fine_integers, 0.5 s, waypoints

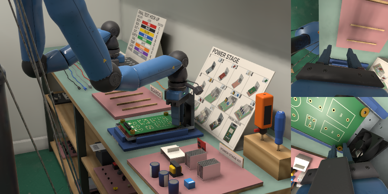R 520 -42 64, 0 0 -100, 76 65 0, 23. L 368 252 137, 0 0 -100, 100 0 0, 50. Base. Camera -139 -1462 704, 33 88 -33, 93 -36 -3
51956,-4181,6363,-13044,-28537,42,2278,36826,25168,13657,-22195,-22214,6,5013,0,0,0

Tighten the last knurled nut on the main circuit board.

52003,-4204,6161,-15170,-27521,-14,879,36846,25175,13656,-22195,-22215,5,5013,8,-7,-2
